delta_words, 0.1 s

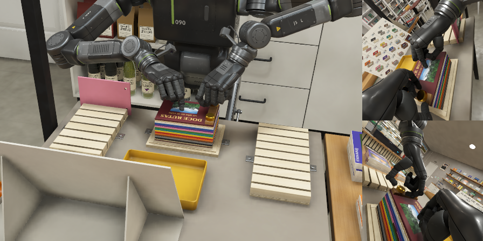R 14 647 1079, 34 82 -46, 49 -57 -66, 0, tips 21 44 80, 17 49 125, 6 44 74, -10 40 66, -22 38 59. L 108 647 1088, 0 100 0, 84 0 54, 19, tips 17 -23 106, 17 -70 108, 6 -44 74, -10 -40 66, -21 -39 60. Camera 1531, 1 54 84, 100 -2 0

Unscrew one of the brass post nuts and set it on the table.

R left 1 down 24 near 1 tipaway 2 tipleft 1t500499500i504482491m500500500r500500501l500500500 L down 1 near 1 tipaway 0 close 2t500498500i500503500m500500500r500500500l500500499
